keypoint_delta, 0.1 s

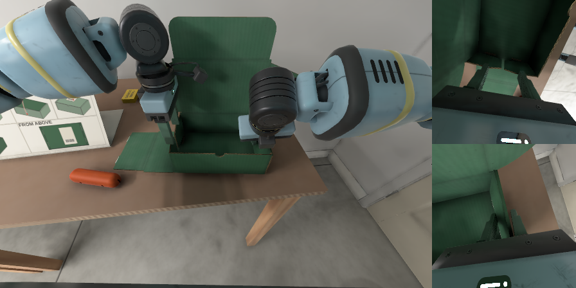R 127 324 303, 19 89 42, 98 -19 -6, 30. L -112 282 302, 2 100 0, -2 0 -100, 63. Base. Camera 371, 0 75 67, 100 0 0

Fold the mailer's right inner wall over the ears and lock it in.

R505528505512501494502499495 L501510502498501504498501495
